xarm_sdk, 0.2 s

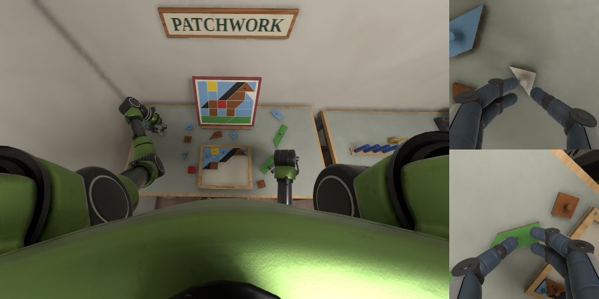R 282 -279 885, -7 10 -99, -57 81 12, 16, tips 0 -17 145, 12 16 147, -12 15 146. L 554 391 847, -1 12 -99, 4 -99 -12, 15, tips 0 17 145, 12 -16 146, -12 -16 146. Base. Head -2 69. Camera 88 -1 1674, 36 -1 -93, -4 -100 0
right.set_servo_cartesian([282.0, -278.7, 885.4, 172.9, -0.2, -144.7])
right.set_gripper_position(105)
right.move_thumb(0.0, -17.1, 145.4)
right.move_index(11.5, 16.1, 146.6)
right.move_middle(-11.5, 15.2, 146.4)
left.set_servo_cartesian([554.4, 390.6, 847.5, -173.2, 0.2, 2.1])
left.set_gripper_position(103)
left.move_thumb(0.0, 16.7, 145.0)
left.move_index(11.5, -15.9, 146.2)
left.move_middle(-11.5, -15.6, 146.4)
base.move(0.0, 0.0, 0.0)
head.move(-2.1, 68.7)

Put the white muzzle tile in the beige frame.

right.set_servo_cartesian([282.1, -278.8, 885.3, 172.9, -0.2, -144.7])
right.set_gripper_position(106)
right.move_thumb(0.0, -17.0, 145.4)
right.move_index(11.5, 16.7, 146.7)
right.move_middle(-11.5, 14.7, 145.9)
left.set_servo_cartesian([555.3, 391.0, 831.5, -173.2, 0.1, 2.1])
left.set_gripper_position(73)
left.move_thumb(0.0, 13.7, 145.0)
left.move_index(11.5, -12.9, 146.2)
left.move_middle(-11.5, -11.6, 146.4)
base.move(0.1, 0.0, 0.0)
